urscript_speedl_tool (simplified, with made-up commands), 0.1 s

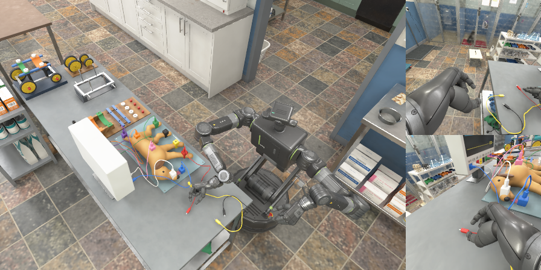R 14 1381 702, -35 71 -62, -87 0 49, 9, tips 14 29 124, 15 64 125, 6 43 74, -10 40 66, -21 39 60. L 378 1194 549, -60 74 30, 45 1 89, 15, tips 15 -26 124, 15 -68 126, 6 -43 74, -10 -40 66, -21 -39 59. Base. Camera 1446, 3 76 65, 100 -5 0

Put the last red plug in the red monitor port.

right: speedl(in_tool([-0.023, -0.005, 0.030, 0.00, 0.00, 0.00]), a=5)
right: rq_move(229)
right: set_thumb([0.000, 0.000, 0.000])
right: set_index([0.000, 0.000, 0.000])
right: set_middle([0.000, 0.000, 0.000])
right: set_ring([0.000, 0.000, 0.000])
right: set_little([0.000, 0.000, 0.000])
left: speedl(in_tool([0.000, 0.000, 0.000, 0.00, 0.00, 0.00]), a=5)
left: rq_move(215)
left: set_thumb([0.000, 0.000, 0.000])
left: set_index([0.000, 0.000, 0.000])
left: set_middle([0.000, 0.000, 0.000])
left: set_ring([0.000, 0.000, 0.000])
left: set_little([0.000, 0.000, 0.000])
set_base([0.000, 0.000, 0.00])
